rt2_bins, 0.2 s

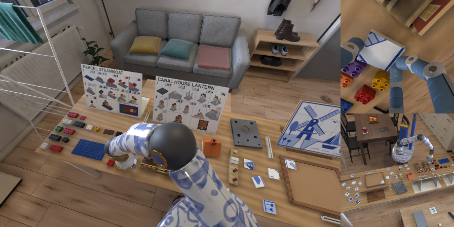R -5 501 41, 2 2 -100, -75 -66 -3, 32, tips 0 -58 148, 5 4 145, -8 3 147. Base. Head 45 54. Camera -8 203 787, 42 42 -81, 71 -71 0

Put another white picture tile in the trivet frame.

0 128 128 150 128 128 128 223 128 128 128 128 128 128 128 128 128 128 128 128 128 128
